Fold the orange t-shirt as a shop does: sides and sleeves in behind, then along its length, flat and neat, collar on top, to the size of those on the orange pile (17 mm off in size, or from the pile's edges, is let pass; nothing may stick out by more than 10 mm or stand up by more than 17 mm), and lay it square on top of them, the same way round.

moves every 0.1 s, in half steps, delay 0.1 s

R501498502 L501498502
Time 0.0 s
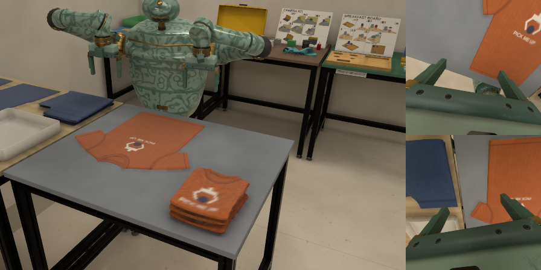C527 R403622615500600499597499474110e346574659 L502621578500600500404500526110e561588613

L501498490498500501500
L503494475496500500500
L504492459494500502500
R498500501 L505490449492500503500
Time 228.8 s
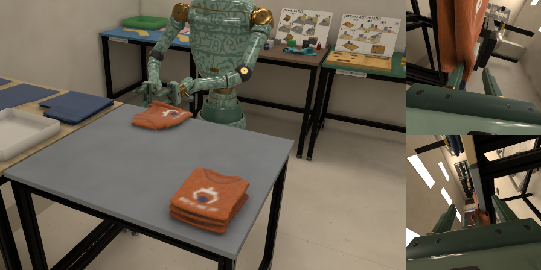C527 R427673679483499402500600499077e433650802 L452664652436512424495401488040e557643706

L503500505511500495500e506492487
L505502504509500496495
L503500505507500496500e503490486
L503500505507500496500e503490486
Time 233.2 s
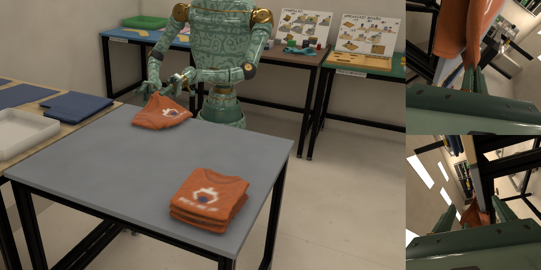C527 R427673679483500402500600500077e433650802 L455655652437523426515410460004e562638697

L511468488513496520500
L513468487515494519500
L515468486515494519500
R503500501 L516468485516494521500
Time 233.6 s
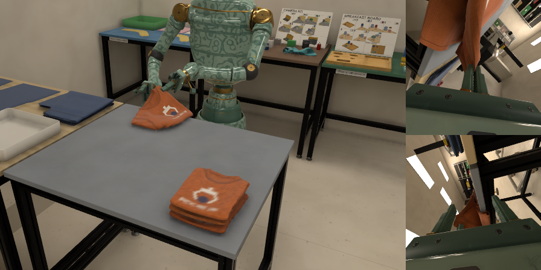C527 R427673679483500402500600500077e433650802 L457649650437522426528417452004e564638696

R506500498 L518472484516494521500
R509498496 L520472483514494522500
R516498495 L521472481514494522500
R521500491 L524472478516494521500
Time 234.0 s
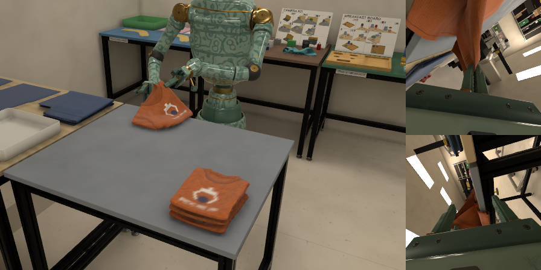C527 R428673678483500402500600500077e435651801 L462642645437520425545431443004e569638695

R526500488 L524474478516494521500
R532498487 L525478479516494521500
R535500487 L527480480516494521500
R535500484 L528482477514494522500
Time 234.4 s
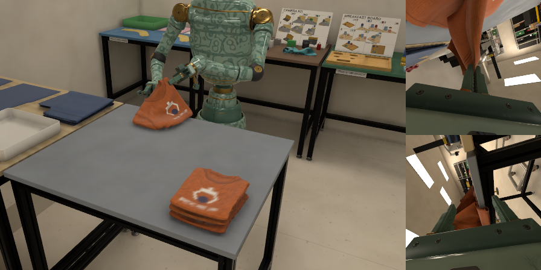C527 R434673676483500402500600500077e438653800 L466637641437520425556445438004e572639695

R537500483 L528482477514494522500
R540498484 L529486479516496521500
R540498484 L527488480515496519500
R537500483 L527490480515494519500
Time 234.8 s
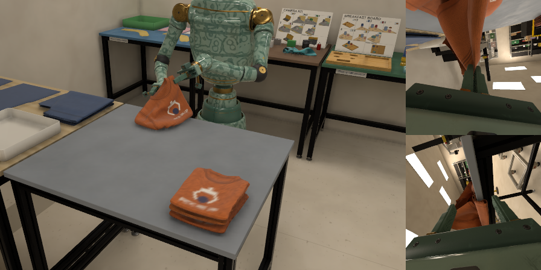C527 R442673672483500402500600500077e443656796 L472633636437519425566462435004e576639695

R533500485 L527492480515494519500
R530498488 L527494483513496520500
R528498489 L528494484512496518500
R524500489 L526494485513496516500
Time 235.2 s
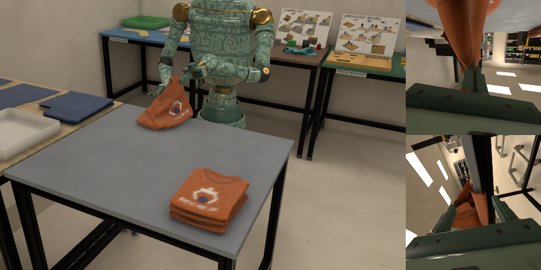C527 R449673669483500402500600500077e449658793 L478632631436518425572480434004e580640695

R521500491 L525496486513496516500e513508509
R517500494 L525500486513496516500e511510510
R516498495 L523500488510496515500
R511498495 L521498489509496513500
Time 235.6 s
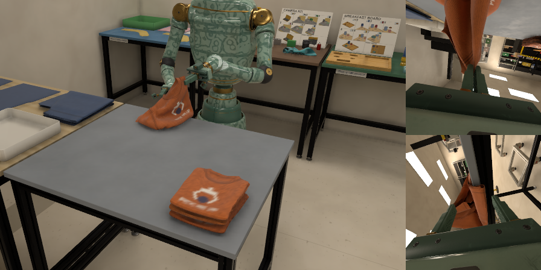C527 R454674667483500402500600500077e452658791 L484631628437518425576495435004e583642696

R508500497 L521500491509498513500
R504500500 L517500494509498513500
L516502492509498511500
R502498499 L515502493507498507500
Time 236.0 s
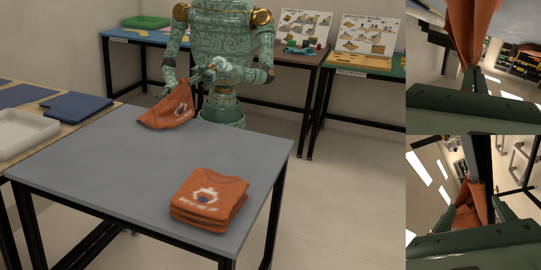C527 R456674666483500402500600500077e453659790 L488632626436516425577508437004e586643698

L509500496503498505500
hold
R501500502
hold
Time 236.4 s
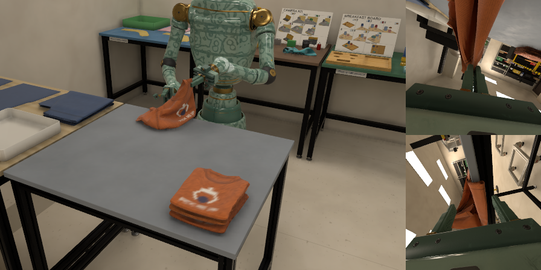C527 R456673666483500402500600500077e453659790 L490632625436516425577513438004e587643698

hold
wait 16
R499500491
R496502483
R497502481
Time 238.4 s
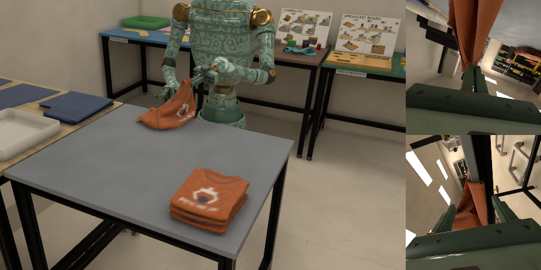C527 R456674665483500402500600500077e453659789 L490632625437516425577513438004e587643698

R498500478
R496500476
R495502477
R496502479
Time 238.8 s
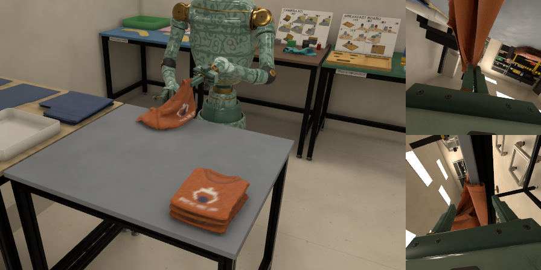C527 R455674660483500402500600500077e453658784 L490632625437516424577513438004e587643698

R498500478499500503500
R496500476
R495498477500498500503
R496500479
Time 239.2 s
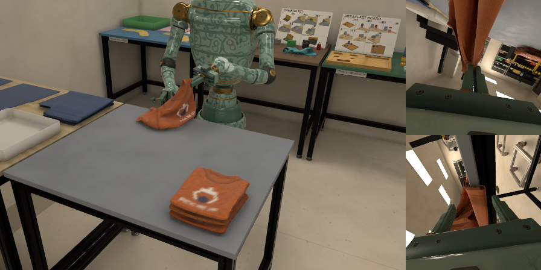C527 R454674654483499402499600500077e453656778 L490632625437517424577513438004e587643698

R497500481500500500495
R499498487
R498498494
R499496498
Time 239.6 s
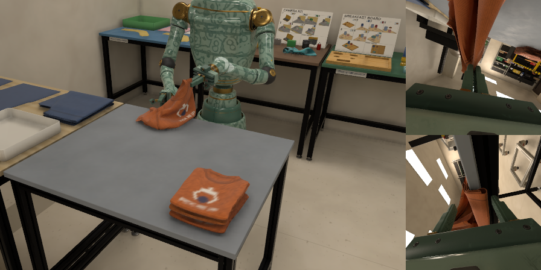C527 R453674650483499401499600500074e453655773 L490632625437517425577513438004e587643698

R500494500
R501494502
R501496502500500500503
hold
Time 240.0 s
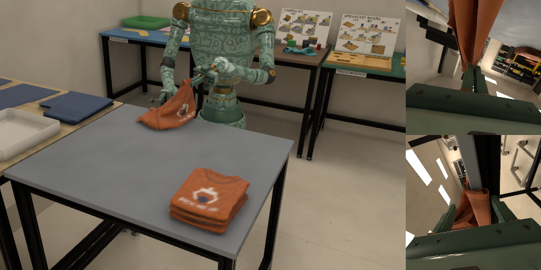C527 R453674650483500401499600500074e453655773 L490632625436516425577513438004e587643698

R500500500500500500497
hold
hold
hold
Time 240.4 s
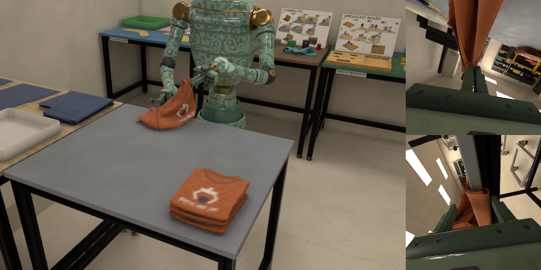C527 R453674650483500401499600500072e453655773 L490632625437516425577513438004e587643698

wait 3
R499496503500500500503
R499494503
R501492502500500500493
R501490502
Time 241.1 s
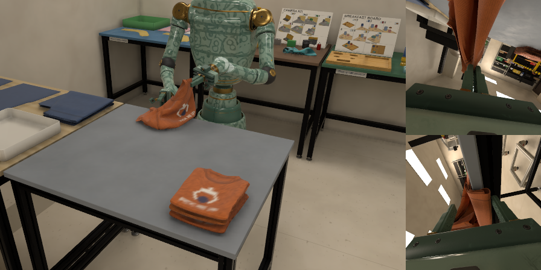C527 R453673650483500401499600500075e453655774 L490632625436516425577513438004e587643698

R501490502501500497492
R501490502
R501488502500500500496
R500488504
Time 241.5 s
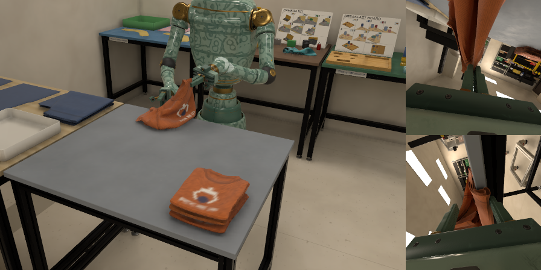C527 R453671650483500401500600500061e454655775 L490632625436516425577513438004e587643698

R502488506500500500496
R503488505
R502490503500502500496
R501490502
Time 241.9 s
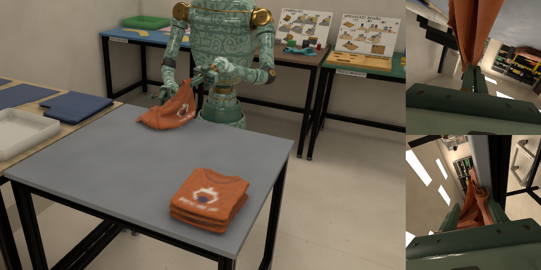C527 R454669651483501401500600500053e454656776 L490632625436516425577513438004e587643698

R500492500498500501497
R500492500
R498492501
R498492501
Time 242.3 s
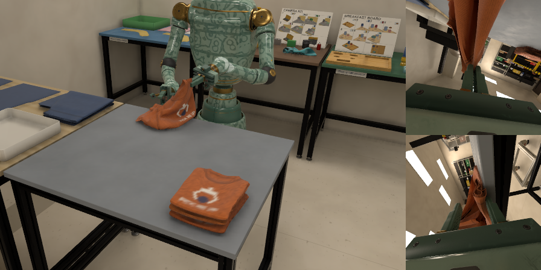C527 R454667651483500401500600500050e454656776 L490632625437516425577513438004e587643698

R500494500
hold
R500498500500500500503
hold
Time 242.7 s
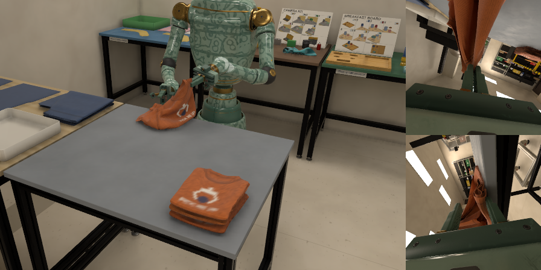C527 R454666651483500402500600500052e454656776 L490632625437516425577513438004e587643698

R500498500500500500495
hold
hold
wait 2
R500502500506500498491
